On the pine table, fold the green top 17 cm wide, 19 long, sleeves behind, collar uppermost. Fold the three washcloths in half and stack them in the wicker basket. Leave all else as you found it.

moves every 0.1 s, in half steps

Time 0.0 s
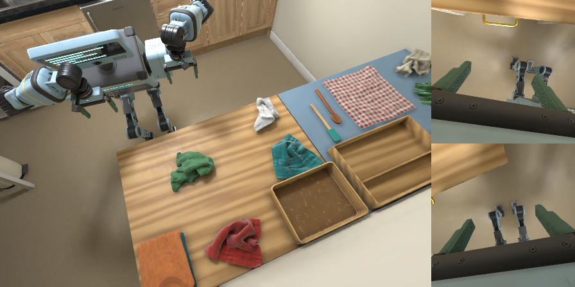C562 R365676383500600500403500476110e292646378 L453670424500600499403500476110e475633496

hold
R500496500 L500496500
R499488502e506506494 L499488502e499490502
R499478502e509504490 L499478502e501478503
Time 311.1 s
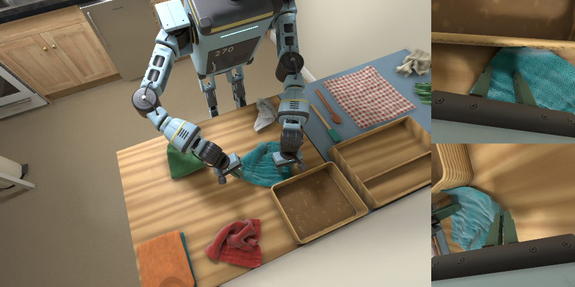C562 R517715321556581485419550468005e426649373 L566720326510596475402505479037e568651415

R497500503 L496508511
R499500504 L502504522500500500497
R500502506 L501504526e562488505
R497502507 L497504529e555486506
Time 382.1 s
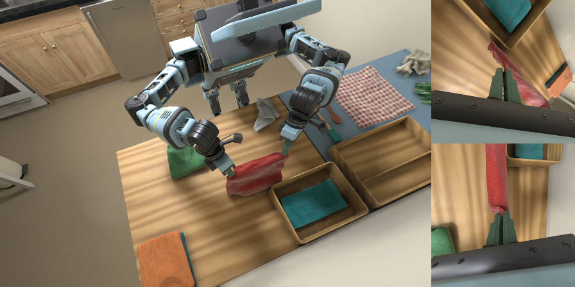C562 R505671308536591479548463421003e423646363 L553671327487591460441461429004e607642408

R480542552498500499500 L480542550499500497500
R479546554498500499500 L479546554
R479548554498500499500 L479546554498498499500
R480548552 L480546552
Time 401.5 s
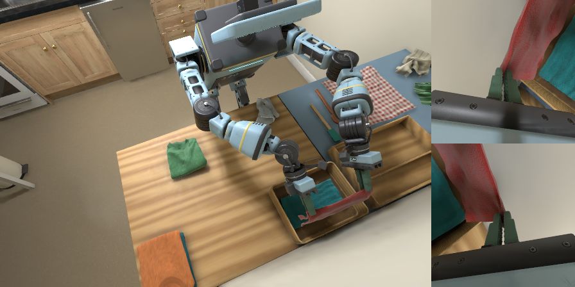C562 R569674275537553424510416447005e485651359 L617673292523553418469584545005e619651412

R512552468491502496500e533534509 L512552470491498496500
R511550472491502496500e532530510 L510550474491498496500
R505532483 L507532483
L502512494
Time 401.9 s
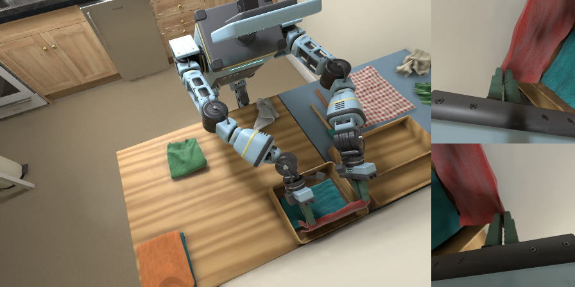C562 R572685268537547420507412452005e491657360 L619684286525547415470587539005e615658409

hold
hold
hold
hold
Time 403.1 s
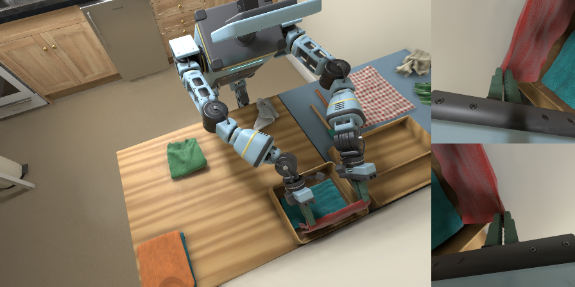C562 R572685268538547420507412452005e490657360 L619684286525547415470587539005e615658409

hold
hold
hold
hold
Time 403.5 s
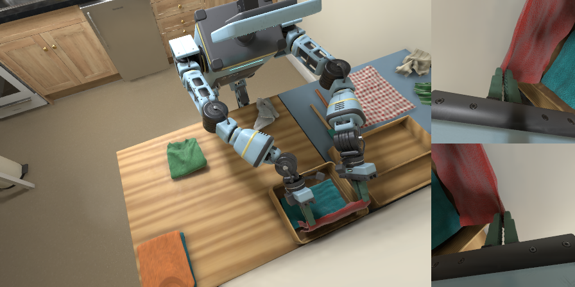C562 R572685268538547420507412452005e490657360 L619684286525547415470587539005e615658409

hold
hold
hold
hold
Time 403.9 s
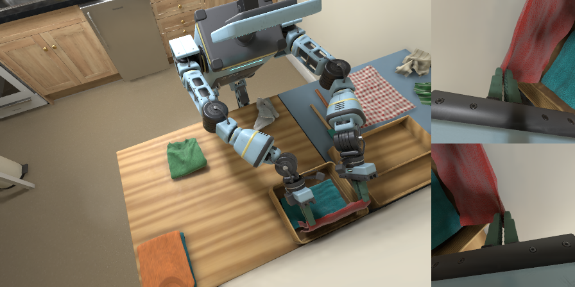C562 R572685268538547420507412452005e490657360 L619684286525547415470587539005e615658409

hold
R500502500 L500502500
R499510502 L499510502
R499520504502500501500 L499520504502500501500
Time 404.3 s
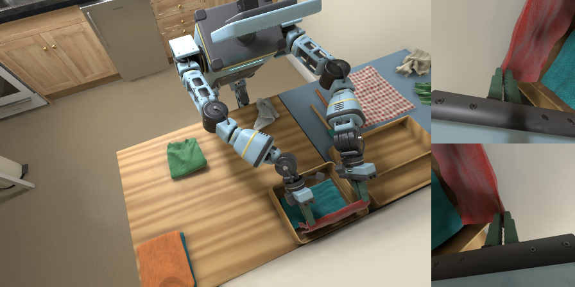C562 R572686268538547420507412452005e490658360 L619685286525547415470587539005e615658409

R496526505 L498526506
R495526507504500501500 L495526507504500501500
R492524514509498504500 L494522515507502503500
R491518522513498505500 L491518524513502505500
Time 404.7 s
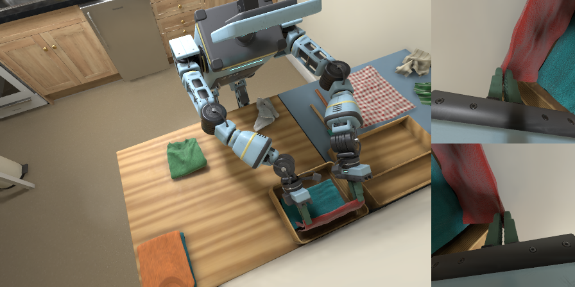C562 R571691270537550422509414449005e488659359 L618690288524550417469585542005e616660410

R489516528517498507500 L489516528517502507500
R488516530519498507500 L489516528519502507500e510488506
R488522530520498508500 L487522529520504508500e510486508
R488526532522496509500 L488526532522504509500e509494505
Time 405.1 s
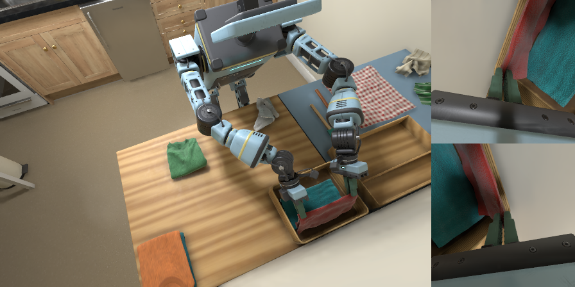C562 R568695276535562430514422438005e485658358 L616694294519561424466577553005e619658412

R488528532524496509500 L487528534524504509500
R488528532524498509500 L487528534524504509500
R488528532522498509500 L488528532524504509500
R488528532522496509500 L488528532522504511500
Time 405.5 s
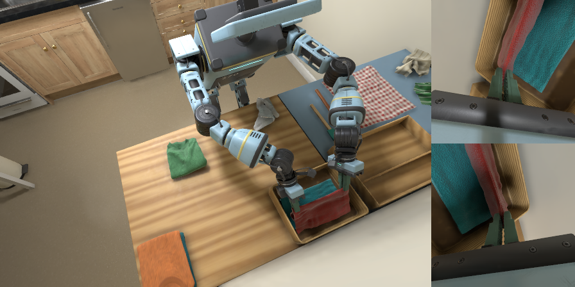C562 R566701283532575442520435427005e483659358 L613700301513575435463564567005e621658413

R488528530522496509500 L487528529522504511500
R488528530522498509500 L488528530520504508500
R489528528519498507500 L490526526517502507500
R491526524513498505500 L491524524513502505500
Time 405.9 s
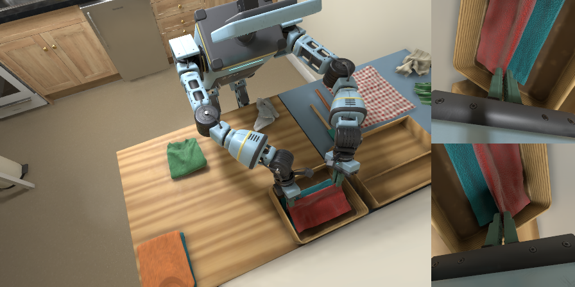C562 R563707289529585456525449418005e483660358 L611706307506584446461552576005e621660413

R491526522511498504500 L491524522513502505500
R492522520511500504500 L492522520511502504500
R496514511 L495514513
R499504504 L499504504502500501500
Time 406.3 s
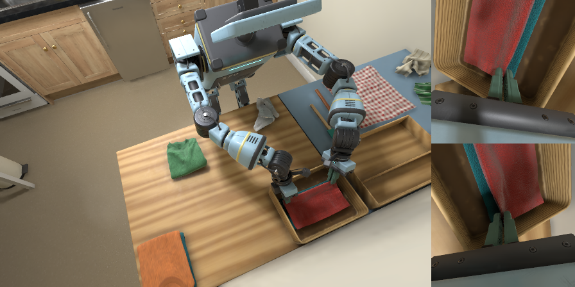C562 R562712293527588462527455415005e483662357 L609711311503588452461545580005e622661413

L500500500
hold
hold
R498504506502500501500 L498504506502500501500
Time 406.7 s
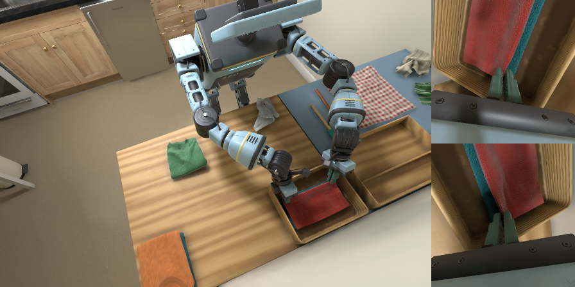C562 R561712293527588462527455415005e482662357 L609711311503588453461545580005e621661413

R496508509504498501511 L496508509504500501511
R496506509e494494498 L496506509
R498502506500500500522 L498502506502500501520
R499498504 L499498504
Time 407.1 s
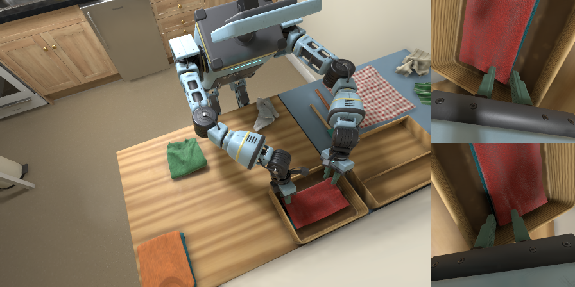C562 R561713295526589463528456415028e481661357 L608712313503589454460543581028e622661414

R498496506 L498496506
R499484504 L499484504
R499472504 L499472502e503480503
R499466502 L499466502
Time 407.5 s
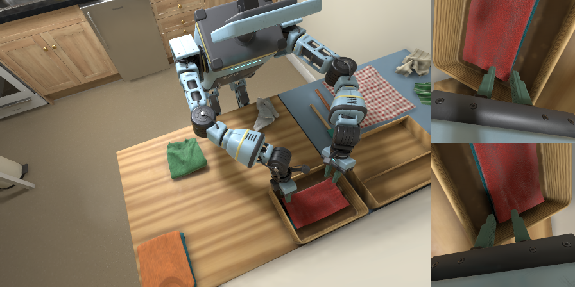C562 R560709296526589463528456415028e480660357 L608707314503589454460543581028e623659414

R499464502500500500503 L499464502500500500503
R504450495 L502450494498500499500
R506434490498500499500 L504434489496500499500
R509426488496500499500 L505426487496500499500
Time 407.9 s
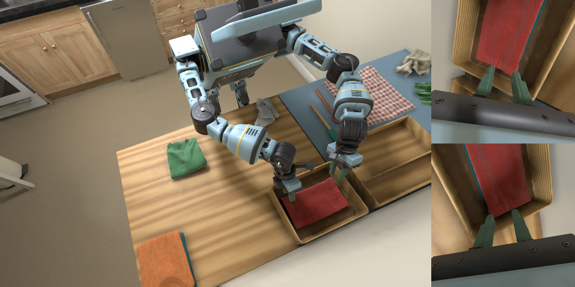C562 R561699295526589462528456415031e481655357 L609698313503588453461544581031e623654414

R509430488494500498500 L503432486496500499500
R505458493 L502458490
R501486496 L501486496498500499500
hold
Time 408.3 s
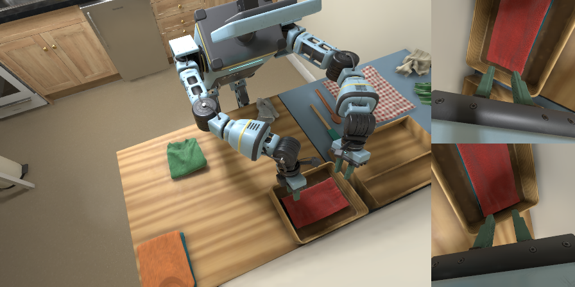C562 R562689293527588460527453416031e484651358 L609688311504587451461546580031e620651413

hold
R489498523508508495500 L494498528504494506500
R477498547520516488500e449492487 L489498556509488510503e544486530
R471496557524520488500 L488494568510486513500e549484540
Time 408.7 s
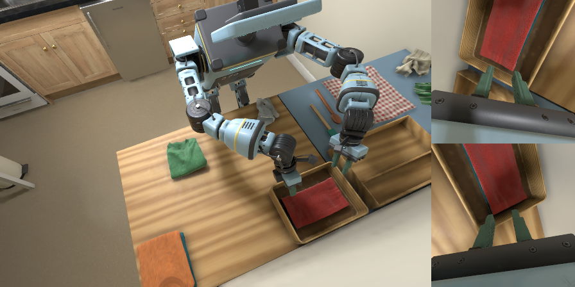C562 R559689299529589466518460410031e478650357 L608688318502589455455541579034e625649416

R473496558524520488500 L488496568510486513500e544488536
R476498557525518486500 L489496567510486513500
R476498555525518486500 L489498567512484513500
R476496557524518488500 L487496566512486513500
